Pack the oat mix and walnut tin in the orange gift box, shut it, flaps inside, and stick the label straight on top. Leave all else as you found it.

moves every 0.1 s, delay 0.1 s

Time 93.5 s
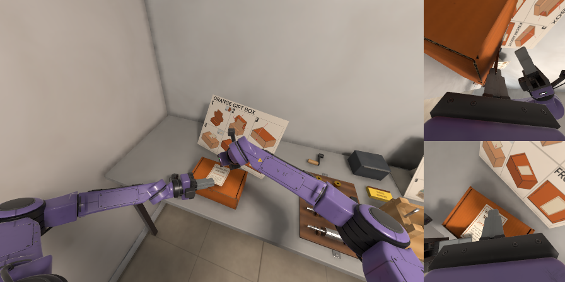C542 R513639372480582553594500535000e586598285 L502647351593518532511404524000e388600291

R494521507
R496518505
R498515503
R498511501
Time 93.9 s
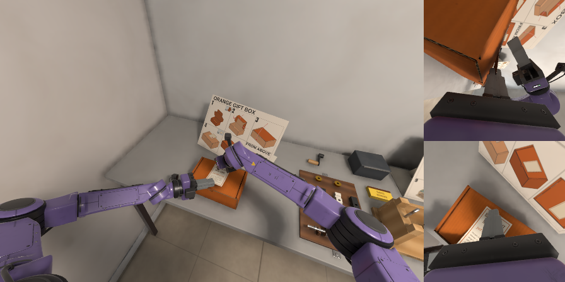C542 R511646374480582553594500535000e581601285 L502647351593518532511404524000e388600291

R500508500
R500505500
hold
hold
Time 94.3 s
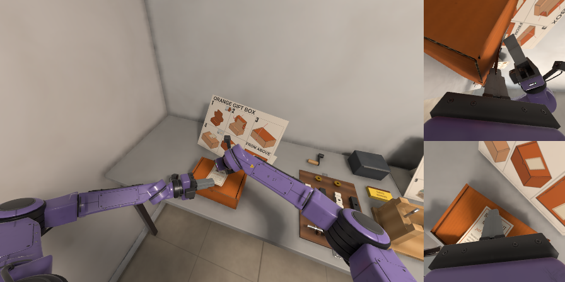C541 R510649375479582554594500535000e580603285 L502647352593518532511404524000e388600292

L500499500500500500510
L500497500500500500514
L500495500
L499495499
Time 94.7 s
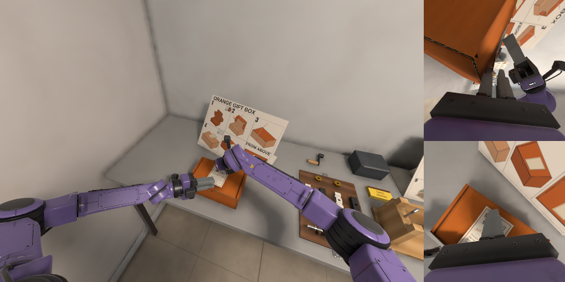C541 R510649375480582554594500535000e580603285 L502646351593518532511404524014e388600292

L497495493
L494496486e491499488
L492497480e488499484
L492501477e489501483
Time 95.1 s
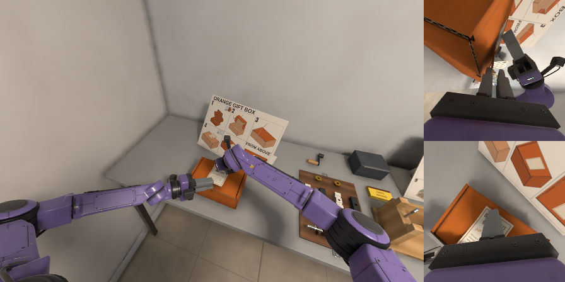C541 R510649375479582554594500535000e580603285 L501645348593519532511404524014e386599290

L494510476
L497519477
L499526485
L501527495
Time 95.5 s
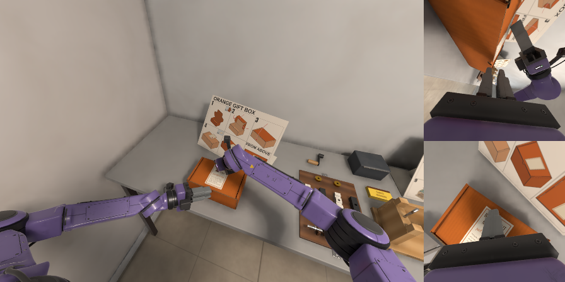C541 R511649375480582554594500535000e580603285 L499650339593519532511404524014e383602283

L503522505
L504514509
L503506507
hold
